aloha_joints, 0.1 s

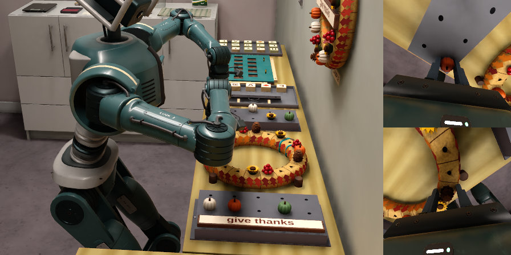R joints 84 30 -88 125 -95 92 -56, 324 -68 53, 0 0 -100, -49 -87 0, 41. L joints 106 72 -113 135 -92 81 -92, 315 264 49, 0 0 -100, 43 -90 0, 31. Torso joints 357. Base. Camera 359 -1385 769, -7 90 -43, 100 8 0
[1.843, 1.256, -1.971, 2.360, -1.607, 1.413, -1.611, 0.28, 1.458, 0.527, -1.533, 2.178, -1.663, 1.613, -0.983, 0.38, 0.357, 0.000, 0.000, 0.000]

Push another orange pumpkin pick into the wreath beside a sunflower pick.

[1.842, 1.255, -1.970, 2.357, -1.606, 1.412, -1.613, 0.00, 1.459, 0.528, -1.531, 2.178, -1.662, 1.613, -0.983, 0.42, 0.357, 0.000, 0.000, 0.000]
